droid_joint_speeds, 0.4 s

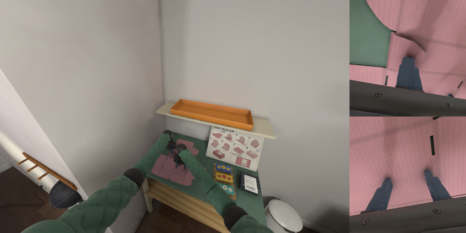R joints 33 4 -38 68 22 -93 49, 827 7 15, 0 0 -100, -28 -96 0, 60. L joints 47 2 -26 40 30 -84 -2, 966 96 32, -5 -16 -99, -28 -95 17, 0. Torso joints 925. Base. Camera 154 7 909, 86 6 -51, 7 -100 0

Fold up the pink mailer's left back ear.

[0.00, 0.00, 0.00, 0.00, 0.00, 0.00, 0.00, 0.45, -0.13, 0.24, -0.07, 0.63, 0.00, -0.37, 0.17, 1.00, 0.000, 0.000, 0.000, 0.000]
